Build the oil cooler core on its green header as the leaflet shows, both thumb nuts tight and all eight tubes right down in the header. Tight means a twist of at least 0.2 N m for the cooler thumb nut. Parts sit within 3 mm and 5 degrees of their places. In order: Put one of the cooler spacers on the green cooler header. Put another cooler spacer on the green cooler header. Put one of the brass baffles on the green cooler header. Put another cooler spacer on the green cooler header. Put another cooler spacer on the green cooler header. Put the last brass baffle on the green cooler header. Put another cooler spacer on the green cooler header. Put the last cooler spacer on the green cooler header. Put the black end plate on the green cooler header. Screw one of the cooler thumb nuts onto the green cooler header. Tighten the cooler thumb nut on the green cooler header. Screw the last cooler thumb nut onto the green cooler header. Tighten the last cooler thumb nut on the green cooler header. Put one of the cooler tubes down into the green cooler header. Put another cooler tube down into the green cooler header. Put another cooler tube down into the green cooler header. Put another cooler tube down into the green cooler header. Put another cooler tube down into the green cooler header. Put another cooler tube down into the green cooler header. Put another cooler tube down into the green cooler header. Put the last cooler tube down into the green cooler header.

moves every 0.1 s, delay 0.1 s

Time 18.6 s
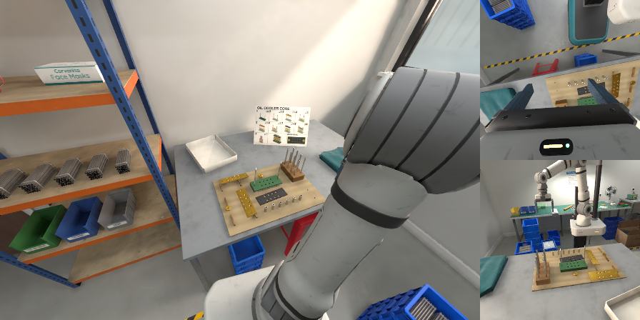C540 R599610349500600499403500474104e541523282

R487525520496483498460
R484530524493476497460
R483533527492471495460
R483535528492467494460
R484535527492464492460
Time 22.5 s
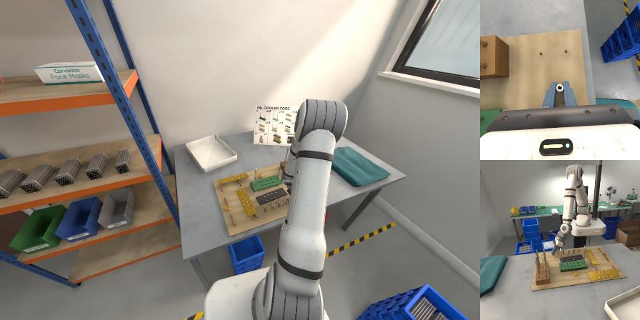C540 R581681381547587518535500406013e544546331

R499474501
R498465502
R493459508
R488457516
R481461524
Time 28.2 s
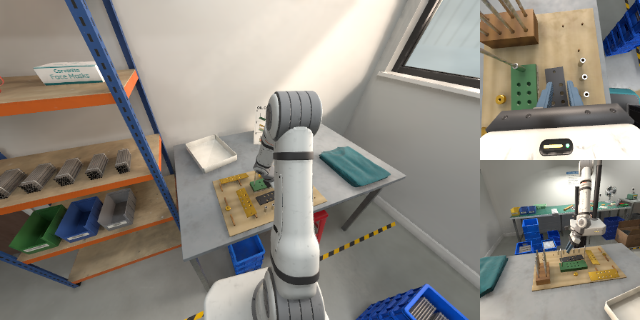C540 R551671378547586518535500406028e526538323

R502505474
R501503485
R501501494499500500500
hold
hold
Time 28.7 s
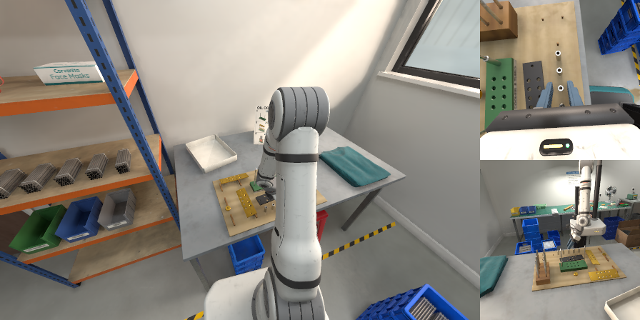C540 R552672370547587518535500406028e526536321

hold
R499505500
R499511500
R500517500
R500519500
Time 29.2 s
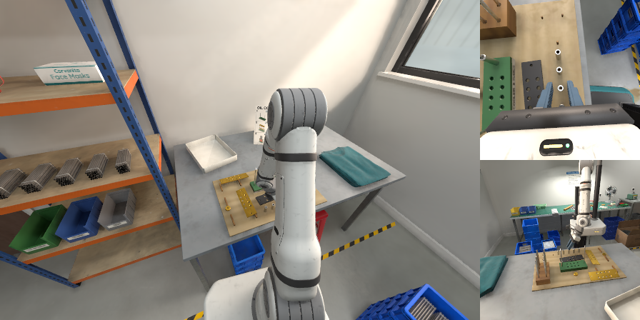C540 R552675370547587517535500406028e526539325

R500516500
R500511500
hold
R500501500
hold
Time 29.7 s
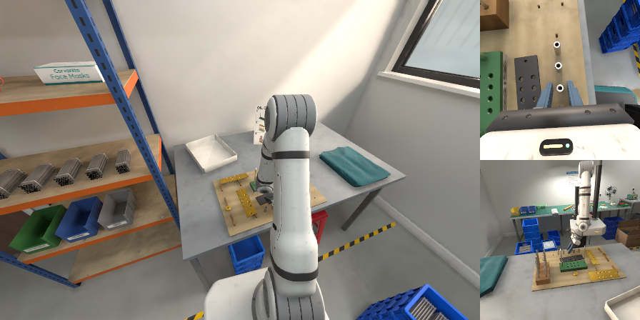C540 R552682370547587517535499406028e526543329

R500500500500500501479
hold
R500500499500500500500
hold
hold
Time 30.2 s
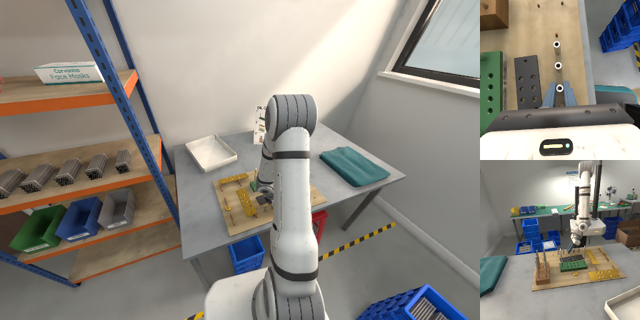C540 R552682370546587517535500406013e526542329

R500500500
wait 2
R500493500
R500486500
R499477501
R496471504
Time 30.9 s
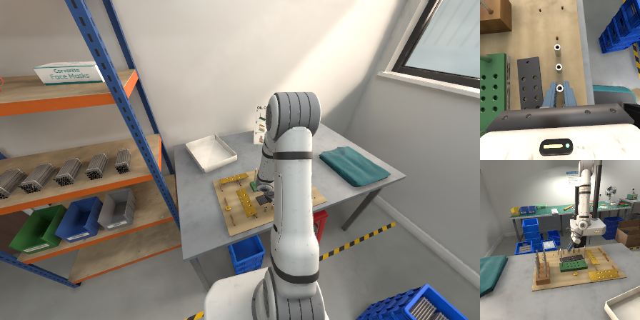C540 R552676370546587517535500406013e526539324

R489466511
R481463518
R476464524
R473466527
R472468528
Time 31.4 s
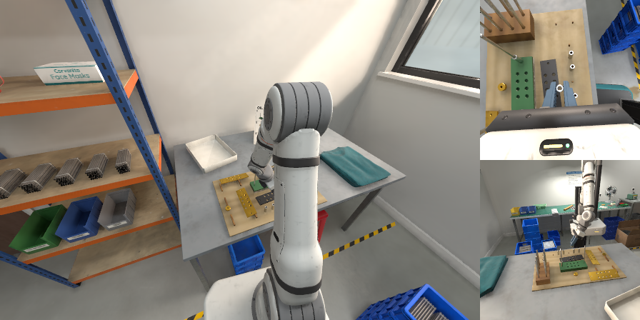C540 R541657381547587517535500406013e522532313

R471469528
R471469529
R471471530
R473476527
R477481523
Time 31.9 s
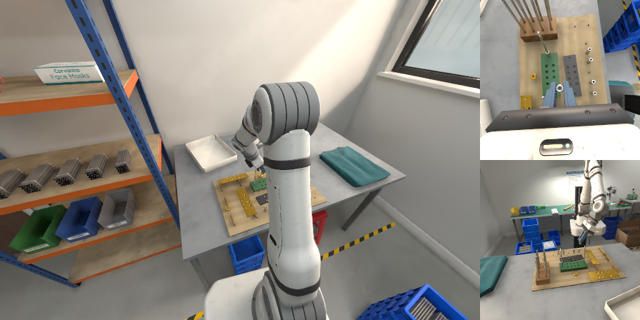C540 R524640397547587517535500406013e517533314

R484489517
R490497510
R496501505
hold
hold
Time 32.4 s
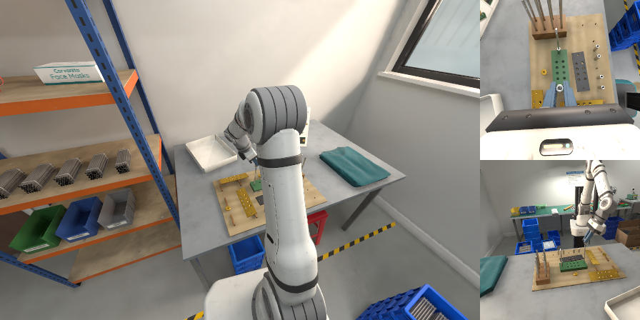C540 R521639401547587518536500407013e514535317

hold
R500502500
R500504499
R500506499
R500509500
R500514500
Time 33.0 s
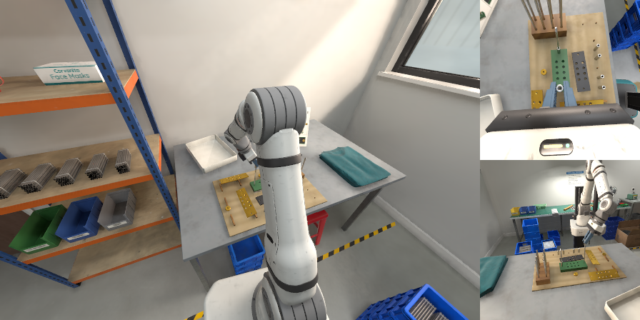C540 R521641401547587518535500406013e514536318

R500519500
R500525500
R500531500
R500533500
R500534500
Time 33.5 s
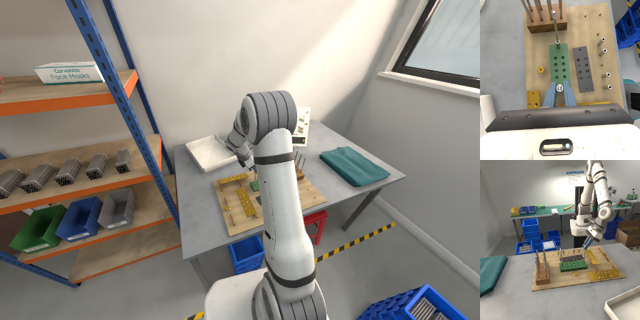C540 R521656401547587517535500406013e512541325

R500534500
R500533500
R499530500
R499525499
R500518499
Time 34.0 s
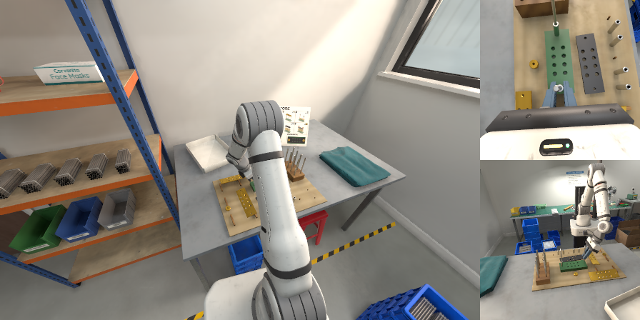C540 R521673401547587517535500406013e509549335

R500511500
R500505500
hold
hold
R500500500500500500515
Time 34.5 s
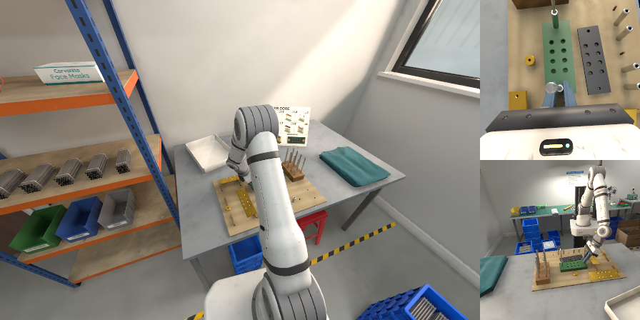C540 R520676401547587518535500406013e509551336

hold
hold
hold
hold
hold
R499497499
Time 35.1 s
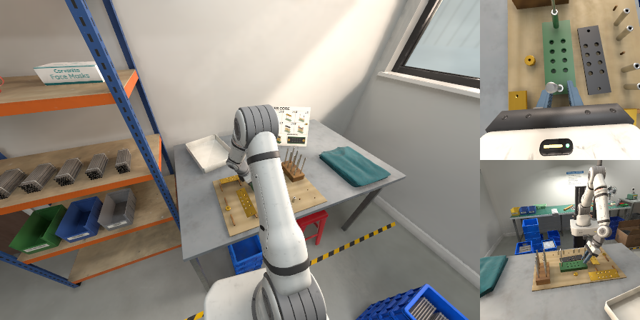C540 R520676401547587518535500406028e509551336

R496492498
R492485497500500500538
R488478496500500501500
R485479497499500503500
R484486501498500505500
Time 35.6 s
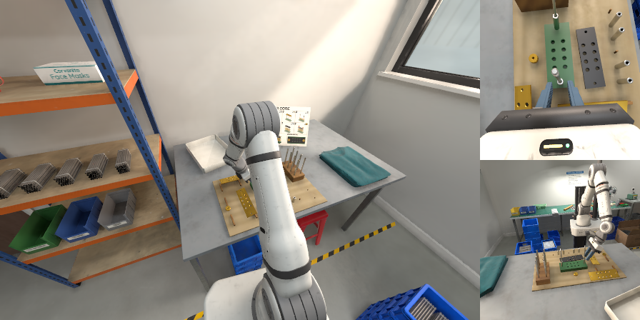C540 R515668400545588517536500407039e508546331

R480497509497500508500
R476507516495500512500
R471515522493500516500
R467519526492500521500
R466519527493500521500
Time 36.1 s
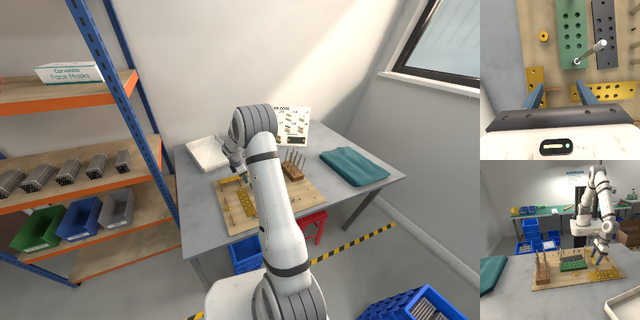C540 R501672409521597507535499406066e508553338

R469517525494500518500
R475513520496500514500
R484509514497500509500
R491505507
hold
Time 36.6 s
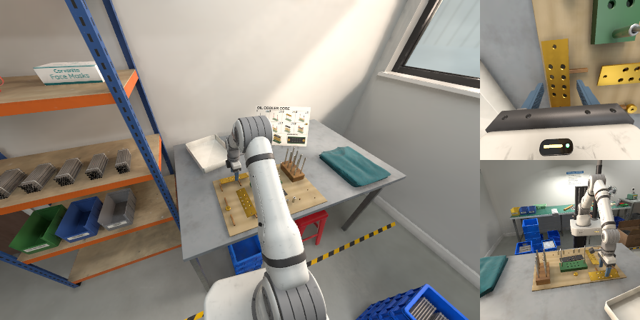C540 R490679418501600500535499406066e508563346

hold
hold
hold
R500504501
R501509501
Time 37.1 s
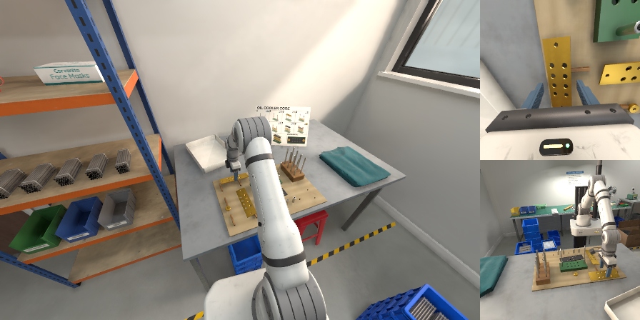C540 R489679419500600500535500406066e508564347

R501514500500501501500
R500515500
R500513500
R500510500
hold
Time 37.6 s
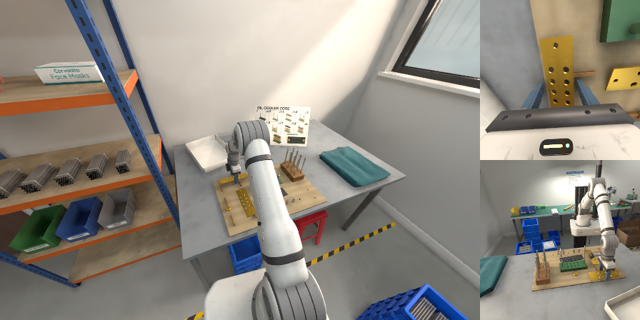C540 R490686419500600500535500406066e508568349

hold
hold
R500500500500500500477
hold
hold
hold
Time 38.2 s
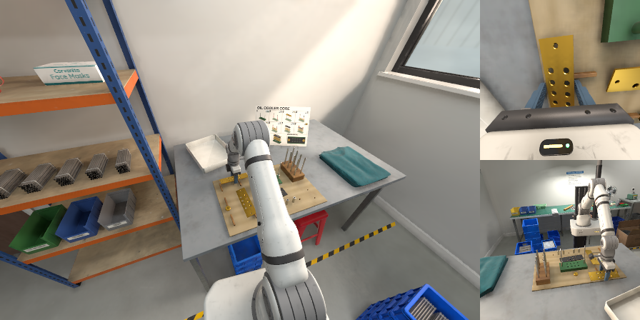C540 R490687419500600500535500406053e508568350

hold
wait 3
R500493500
R500485500
R500471500
R500464500
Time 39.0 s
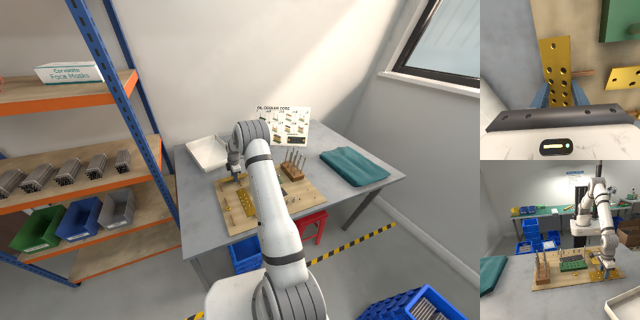C540 R490682419500600500535500406043e508564347

R501473500
R501490499
R500500500500500500500
hold
hold
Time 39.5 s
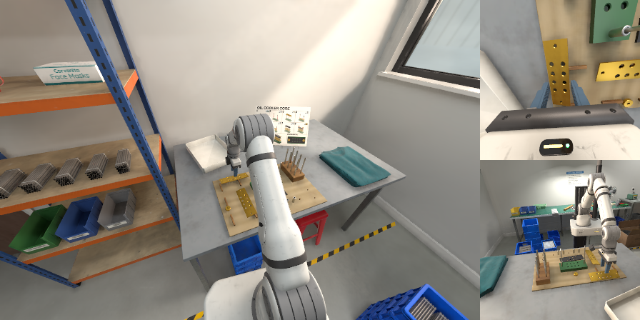C540 R490673419500600500535500406043e509560345

R500504500497500499521
R499508501494500498500
R499511501492500497500
R499511501491500496500
R499511501490499496500
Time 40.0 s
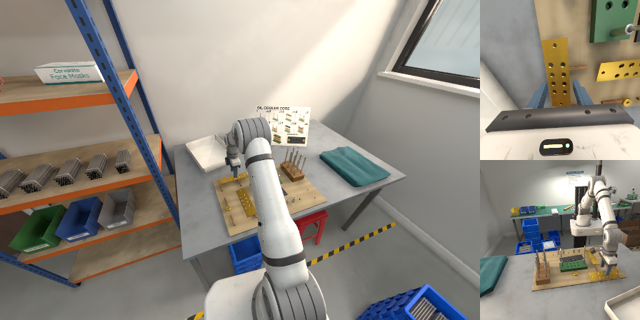C540 R489677419503600491534490407061e507568350

R500512500490499496500
R500512500492500497500
R500511500495500498500
R500510499497500499500
R500507499
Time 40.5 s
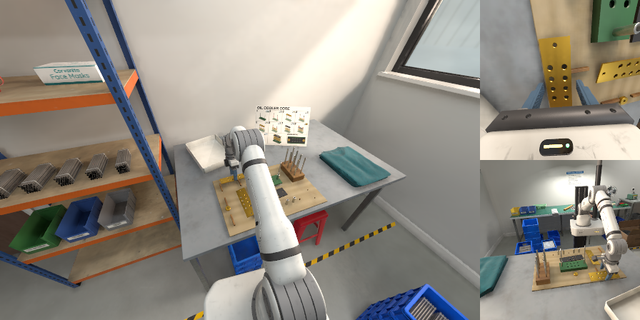C540 R489683419509597477534475409064e505579355

R500503500
hold
hold
R500500500500500500479
hold
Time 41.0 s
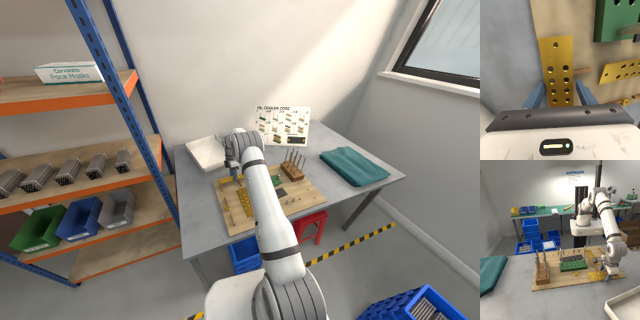C540 R489685419509597476534475409064e505580356

hold
hold
hold
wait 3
R500493500
R501486500
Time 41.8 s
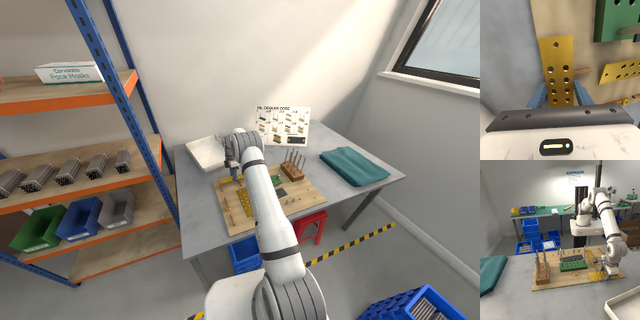C540 R489684419509597476534474410054e505580355

R502474499501500500500
R503463499
R508455498502500501500
R515453496502500501500
R523454494502500501500
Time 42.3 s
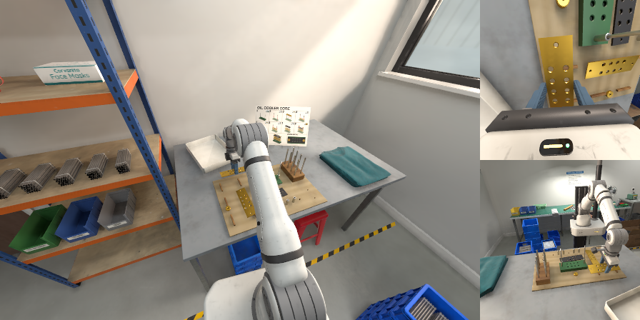C540 R494662418508598479534478409054e508567349

R529458493502500501500
R535464491503500501500
R539469490503500501500
R542474489503500501500
R545479489503500501500
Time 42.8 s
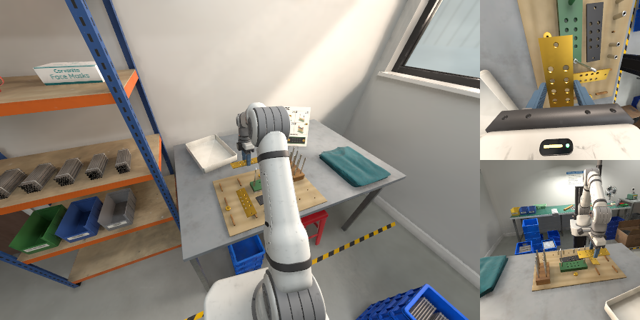C540 R515645413505599485535484408054e520551338

R546482488
R545485488502500500500
R540491490502500500500
R532498491
R520504495501500500500
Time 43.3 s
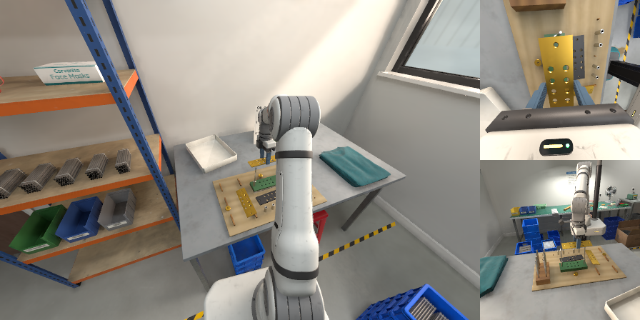C540 R534641408504599488535487407054e530543330

R510508498
R503505499
hold
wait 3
R500500500
R500503500500500501500
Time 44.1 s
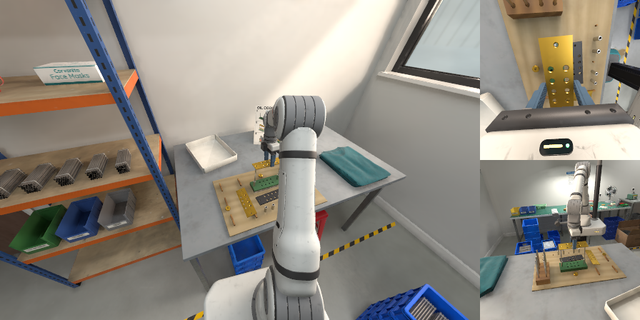C540 R537643407504599489535488407054e531543330

R500504500
R500504500
R500504500
R500505500
R500505500
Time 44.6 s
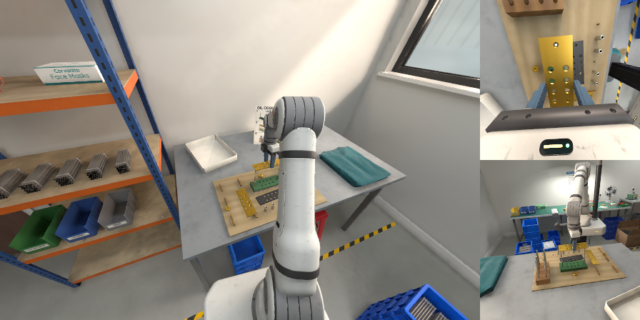C540 R537646407504599489535488407054e531544332

R500505500
R500504500
R500504500
R500504500501500501500
R500504500503500501500
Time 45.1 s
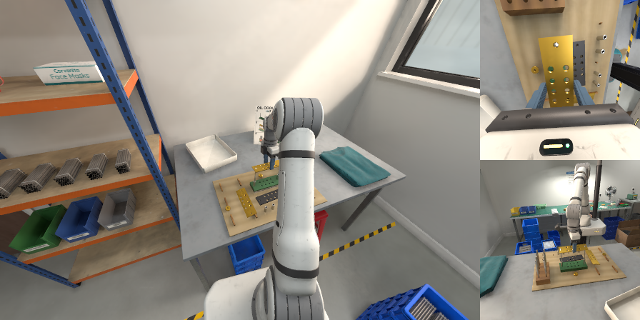C540 R537649408503599489535488407054e532545333

R500503500503500501500
hold
hold
hold
R500505499505500502500
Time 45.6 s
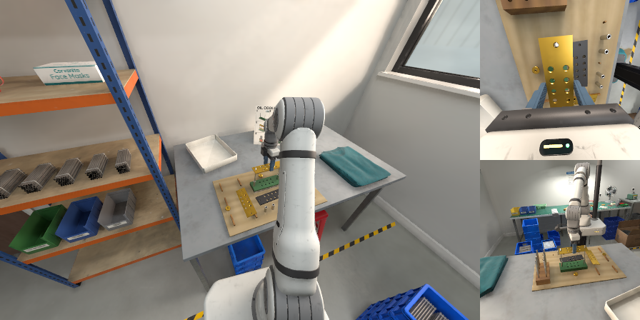C540 R537651407502600491535491407054e532545332

R500514499508500503500
R500524499506500502500
R500531500
R500533500
R500529499
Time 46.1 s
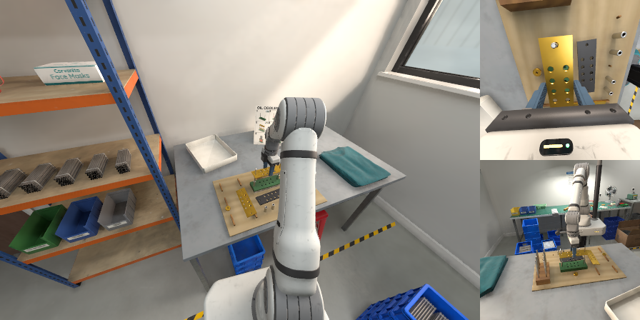C540 R537663407499600499535500406054e533547335

R500520499
R500512499
R500505499
hold
hold
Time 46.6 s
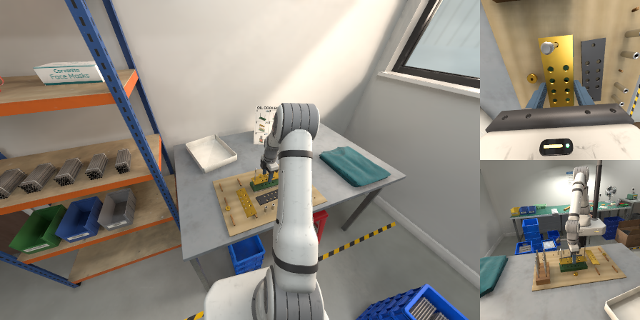C540 R537671407499600500535500406054e533550338

hold
hold
hold
hold
R500499499500500500512
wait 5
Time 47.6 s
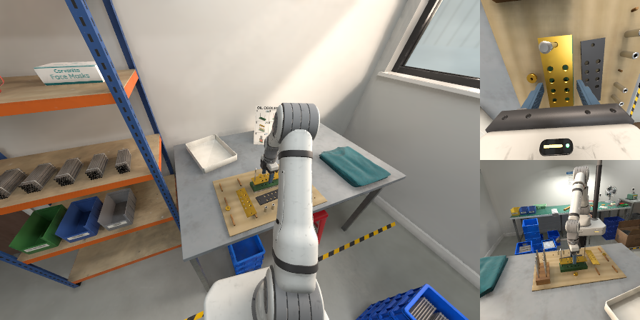C540 R537671407499600500535500406066e533550338

R500496500
R500489500
R502484498501500499462
R505482494501500497500
R510488486502500495500
R516498477503500492500
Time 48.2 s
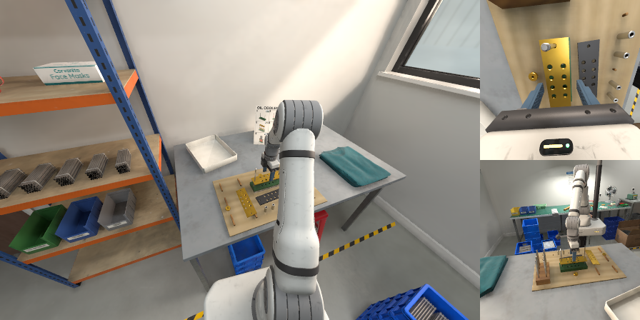C540 R539664405502600501535500406060e533545332

R523506469504500487500
R529510462506500482500
R530511459507500481500
R528510461507500483500
R526510465506500484500
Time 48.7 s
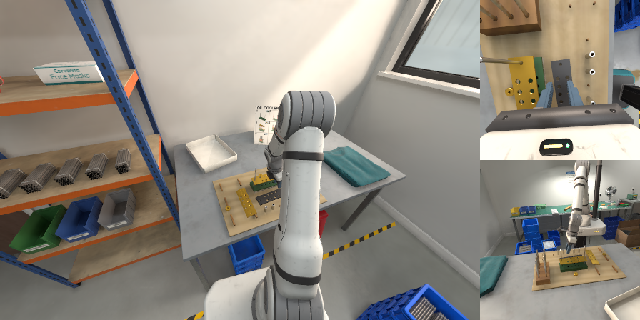C540 R554669385532594512535500406028e532538323

R522511469505500487500
R517514475503500490500
R511519485502500494500
R505522495501500496500
R501519499
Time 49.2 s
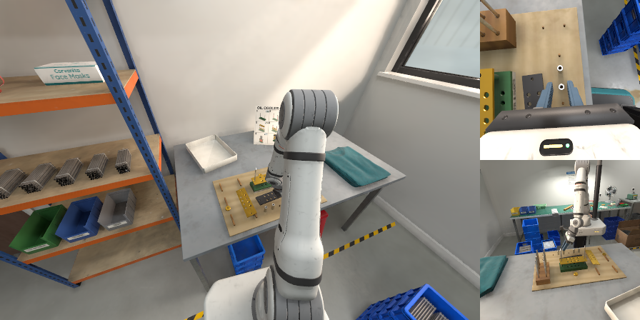C540 R562678374546587517536500407028e532541327

R500513499
R500506499
hold
hold
R500500500500500500479
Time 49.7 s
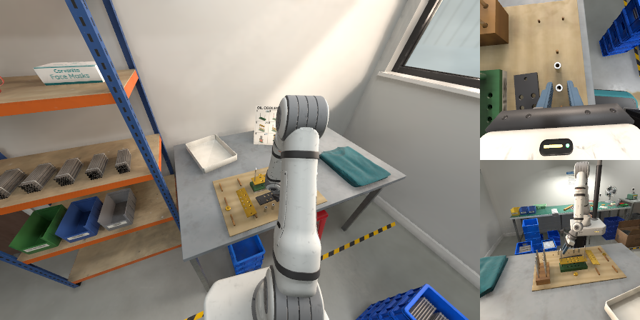C540 R562681373546587517535500407028e532543330

hold
hold
R500499500
hold
hold
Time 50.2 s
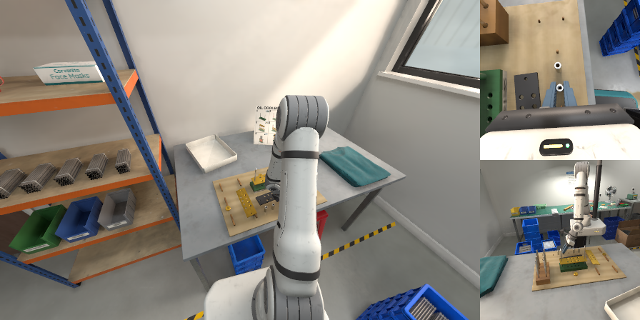C540 R562681373546587517536500407013e532543330

hold
R500496500
R500490500
R500479500
R500468501
R499461507
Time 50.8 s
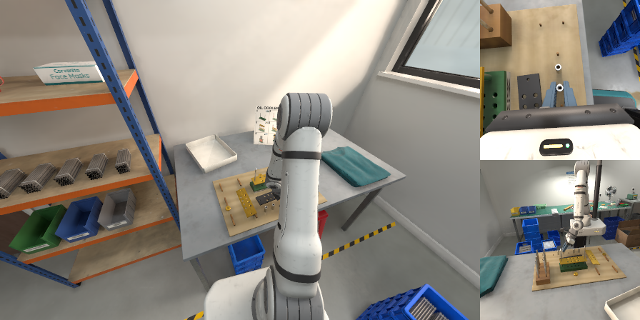C540 R562675374546587517536500407013e532538323

R498457516
R497459526
R495464534
R495468539
R494471541
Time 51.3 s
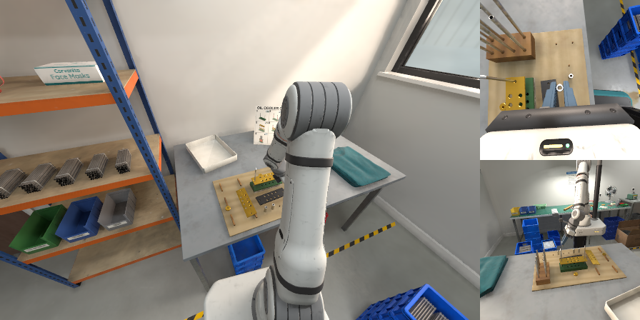C540 R560654387546587517535500407013e530533315

R494472542
R494471542
R495475538
R496481533
R497490525
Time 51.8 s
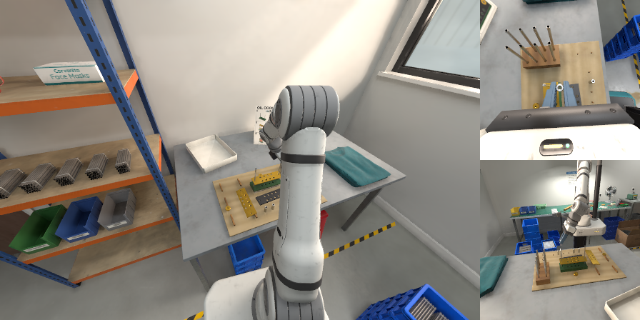C540 R557639408546587517536500407013e529537321

R498499516
R499503507
hold
R500500500
hold
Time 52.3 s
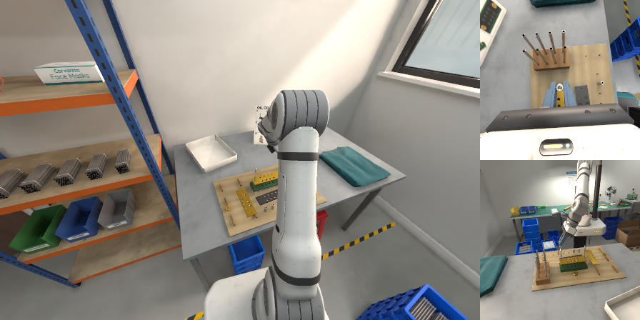C540 R556638414547587518536500407013e528539324

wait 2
R500502499
R500504499
R500507500
R500509500
R500515500
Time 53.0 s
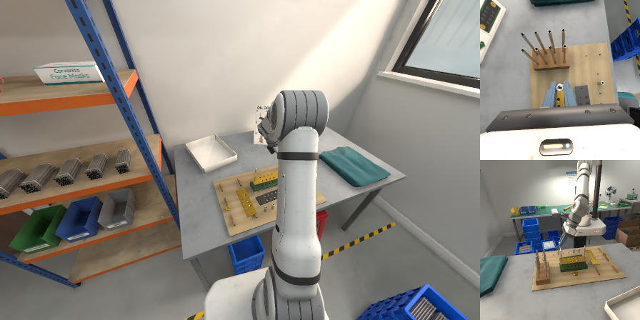C540 R556641414547587518536500407013e529540326

R500523500
R500531500
R499536499
R500536499
R500533499
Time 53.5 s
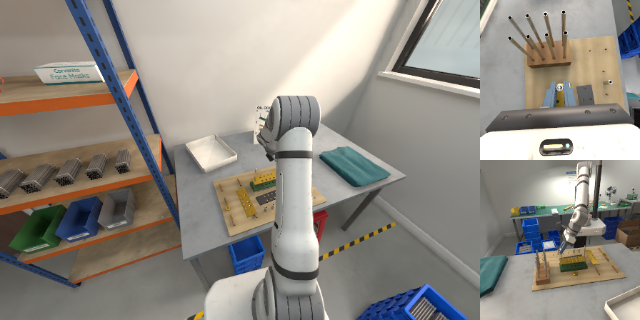C540 R556656414547587518536500407013e528546333

R500524499
R500514499
R500506499
hold
hold
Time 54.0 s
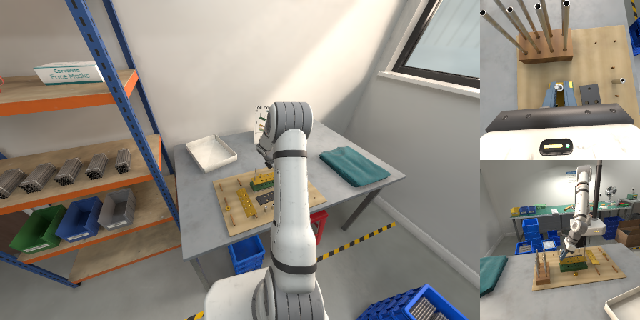C540 R556666414547587518536500407013e529549337

hold
R500500499500500500515
hold
R500499500
hold
R498496500
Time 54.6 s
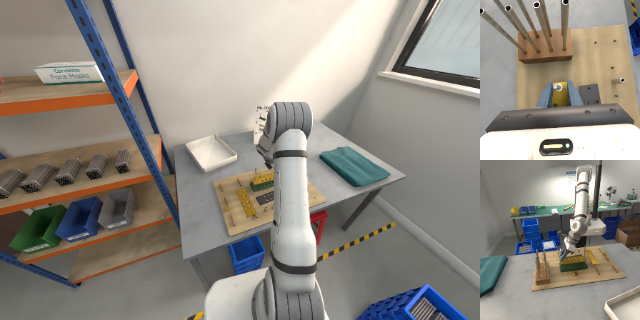C540 R556666414547587518536500407028e529549337

R495490498
R491483496
R487476493
R486479488
R489489482
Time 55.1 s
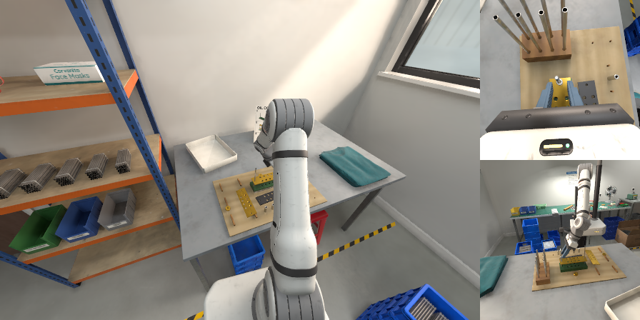C540 R551657412547587518536500407028e526544331

R491502473
R492512462
R492517454
R492519451
R492520450
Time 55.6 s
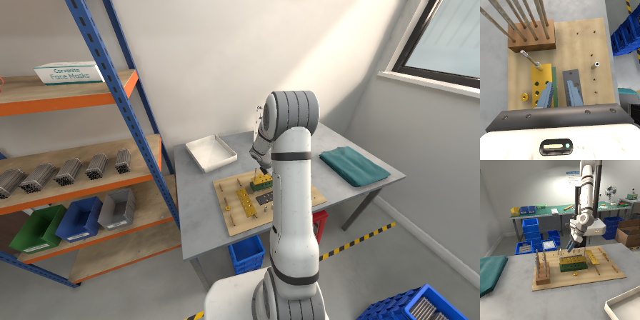C540 R546662393547587518536500407028e524538323

R492520449
R492520453
R493519461
R495521474
R498523487
